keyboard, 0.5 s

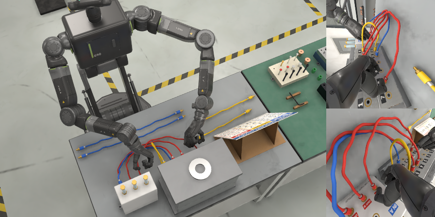R -108 1652 582, -6 60 -80, 82 49 31, 13, tips 17 28 107, 17 67 108, 6 44 73, -10 40 66, -21 39 60. L 155 1659 710, 33 69 -65, 88 2 47, 12, tips 17 -28 107, 17 -66 108, 6 -43 74, -10 -41 65, -22 -39 60. Base. Camera 1745, -1 87 49, 100 1 0

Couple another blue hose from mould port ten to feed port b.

R> a66 r11 w42 k2 e19 l7 L> a18 r6 w47 k9 q18 j1 ring 0 0 2
